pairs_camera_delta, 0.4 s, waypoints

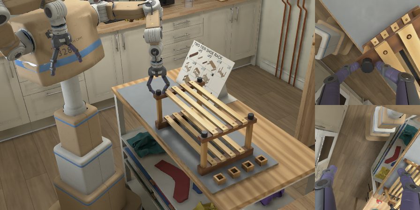R -380 -165 1499, 5 85 53, 61 -45 66, 126, tips 0 -74 146, 0 74 147. L 5 -71 1855, 5 85 53, 99 1 -12, 33, tips 0 25 146, 0 -25 146. Base. Camera 1161, -5 -85 -53

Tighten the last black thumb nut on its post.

R: position x=+0 y=+0 z=+0 index index_x=+0 index_y=+0 index_z=+0 | L: position x=+0 y=+0 z=+0 rotation rx=-2.5 ry=-43.2 rz=-27.0 grip=+1 thumb thumb_x=+0 thumb_y=-1 thumb_z=+0 index index_x=+0 index_y=+0 index_z=+0 | base forward=+0 left=+0 turn_left=+0.0
